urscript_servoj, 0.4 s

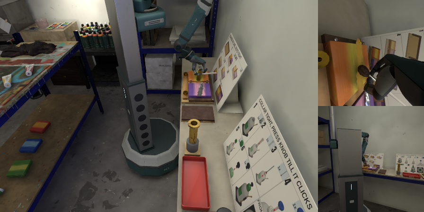R joints 42 79 131 -76 -47, 299 -238 74, -9 -52 -85, 99 -12 -3, 1, tips 18 34 106, 19 55 107, 7 45 63. Torso joints 898. Base. Camera -360 -1125 735, 29 72 -64, 91 -42 -6
servoj([0.7397, 1.3843, 2.2865, -1.3278, -0.8181])
rq_move(253)
set_thumb([0.018, 0.034, 0.106])
set_index([0.019, 0.055, 0.107])
set_middle([0.007, 0.045, 0.063])
set_torso([0.898])
set_base([0.000, 0.000, 0.0000])

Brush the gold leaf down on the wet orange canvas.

servoj([0.5873, 1.3721, 2.2744, -1.3075, -0.8227])
rq_move(255)
set_thumb([0.019, 0.040, 0.104])
set_index([0.020, 0.050, 0.104])
set_base([0.000, 0.000, -0.0001])
